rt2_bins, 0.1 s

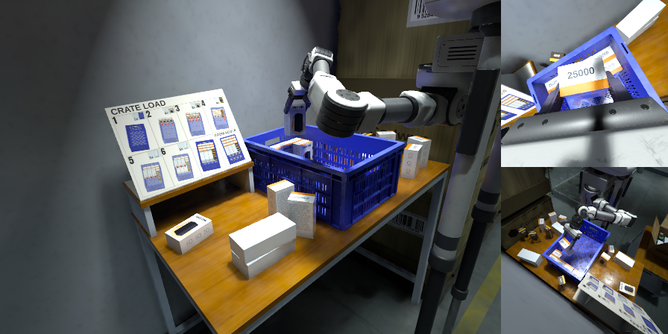R 697 101 1113, 59 -7 -80, -26 -96 -10, 71. Base. Camera -55 861 1327, 76 -53 -39, -60 -80 -9

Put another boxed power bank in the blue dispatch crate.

0 128 130 126 126 127 129 103 128 128 128
